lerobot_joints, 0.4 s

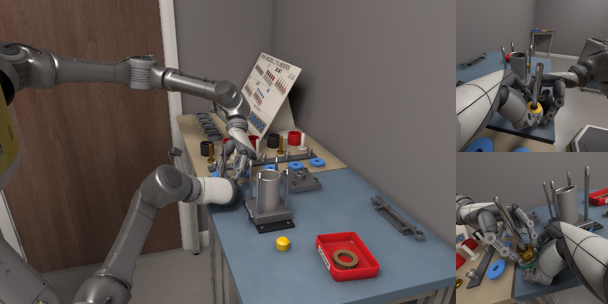R joints 27 22 -55 110 -10 -59 118, 619 50 16, 31 75 -59, 92 -38 0, 26, tips 14 20 134, 17 78 135, 7 48 68, -11 47 60. L joints 68 44 -67 82 126 -58 -16, 622 54 49, -54 -29 -79, -46 89 -1, 18, tips 15 -27 134, 16 -72 135, 7 -49 68, -12 -46 60. Torso joints 651. Base. Camera 444 -741 500, 21 89 -42, 97 -24 -2
{"right_j1.pos": 27.5, "right_j2.pos": 21.7, "right_j3.pos": -54.9, "right_j4.pos": 109.5, "right_j5.pos": -10.0, "right_j6.pos": -59.5, "right_j7.pos": 118.3, "right_grip.pos": 26, "right_thumb_x.pos": 13.7, "right_thumb_y.pos": 20.4, "right_thumb_z.pos": 133.6, "right_index_x.pos": 17.1, "right_index_y.pos": 77.8, "right_index_z.pos": 135.3, "right_middle_x.pos": 7.2, "right_middle_y.pos": 48.4, "right_middle_z.pos": 67.5, "right_ring_x.pos": -10.6, "right_ring_y.pos": 46.8, "right_ring_z.pos": 60.3, "left_j1.pos": 67.9, "left_j2.pos": 44.3, "left_j3.pos": -67.2, "left_j4.pos": 82.0, "left_j5.pos": 126.0, "left_j6.pos": -58.2, "left_j7.pos": -15.8, "left_grip.pos": 17, "left_thumb_x.pos": 14.7, "left_thumb_y.pos": -26.8, "left_thumb_z.pos": 134.1, "left_index_x.pos": 16.0, "left_index_y.pos": -72.3, "left_index_z.pos": 135.0, "left_middle_x.pos": 6.8, "left_middle_y.pos": -48.6, "left_middle_z.pos": 67.7, "left_ring_x.pos": -11.6, "left_ring_y.pos": -46.1, "left_ring_z.pos": 60.3, "t1.pos": 651.2, "forward.pos": 0.0, "left.pos": 0.0, "turn_left.pos": 0.0}

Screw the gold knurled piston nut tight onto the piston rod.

{"right_j1.pos": 27.4, "right_j2.pos": 21.6, "right_j3.pos": -55.0, "right_j4.pos": 109.4, "right_j5.pos": -10.2, "right_j6.pos": -59.3, "right_j7.pos": 118.2, "right_grip.pos": 11, "right_thumb_x.pos": 16.6, "right_thumb_y.pos": 45.2, "right_thumb_z.pos": 127.7, "right_index_x.pos": 19.9, "right_index_y.pos": 51.7, "right_index_z.pos": 127.7, "right_middle_x.pos": 7.2, "right_middle_y.pos": 48.4, "right_middle_z.pos": 67.4, "right_ring_x.pos": -10.6, "right_ring_y.pos": 46.9, "right_ring_z.pos": 60.3, "left_j1.pos": 68.6, "left_j2.pos": 43.8, "left_j3.pos": -67.7, "left_j4.pos": 80.9, "left_j5.pos": 127.1, "left_j6.pos": -59.5, "left_j7.pos": -16.9, "left_grip.pos": 19, "left_thumb_x.pos": 14.6, "left_thumb_y.pos": -25.7, "left_thumb_z.pos": 133.7, "left_index_x.pos": 16.1, "left_index_y.pos": -74.7, "left_index_z.pos": 135.2, "left_middle_x.pos": 6.8, "left_middle_y.pos": -48.7, "left_middle_z.pos": 67.7, "left_ring_x.pos": -11.6, "left_ring_y.pos": -46.1, "left_ring_z.pos": 60.3, "t1.pos": 650.7, "forward.pos": 0.0, "left.pos": 0.0, "turn_left.pos": 0.0}
